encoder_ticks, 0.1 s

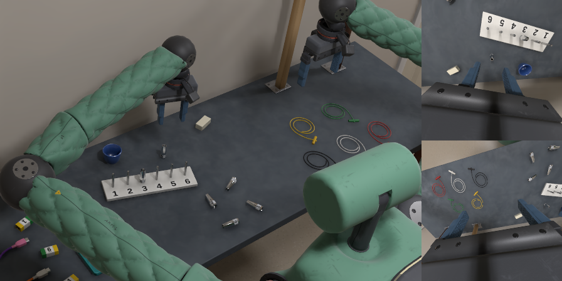R joints 106 69 -68 124 117 -116 62, 530 -361 313, 0 0 -100, 0 100 0, 110. L joints 98 25 -83 102 99 -98 60, 716 -39 164, 0 0 -100, 31 95 0, 49. Torso joints 452. Camera -382 849 1379, 54 -51 -67, -61 -79 11
3248,2832,1271,3458,3374,732,2756,110,3168,2334,1101,3210,3177,930,2728,49,452

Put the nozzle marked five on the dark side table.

done
